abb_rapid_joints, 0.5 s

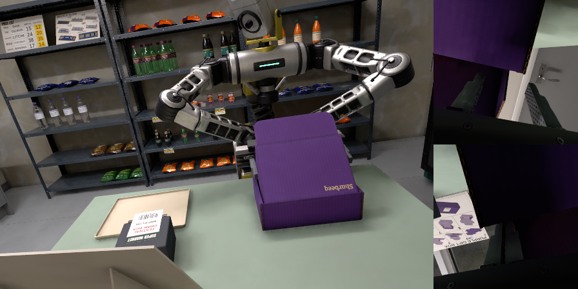R joints 79 31 -127 121 -16 -96 122, 475 -129 105, 98 -4 -21, 4 100 1, 2. L joints 81 26 -129 122 -15 -98 124, 463 96 109, 98 -3 -21, 3 100 -1, 60. Torso joints 458. Base. Camera 1125 -210 457, -93 -3 -35, 2 99 -15
T_ROB_R: MoveAbsJ [79.1,31.4,-127.0,120.9,-16.2,-96.2,122.4], vmax, fine, tool0;
T_ROB_R: g_MoveTo 2.2;
T_ROB_L: MoveAbsJ [81.1,26.0,-129.2,121.9,-14.6,-97.6,123.5], vmax, fine, tool0;
T_ROB_L: g_MoveTo 60.1;
Set_torso [458.1];
Set_base [0.0,0.0,0.0];

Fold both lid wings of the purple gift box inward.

T_ROB_R: MoveAbsJ [78.9,31.4,-127.0,120.6,-16.2,-96.1,122.6], vmax, fine, tool0;
T_ROB_R: g_MoveTo 0.0;
T_ROB_L: MoveAbsJ [87.5,56.8,-122.9,136.0,-12.6,-70.2,97.0], vmax, fine, tool0;
Set_torso [459.1];
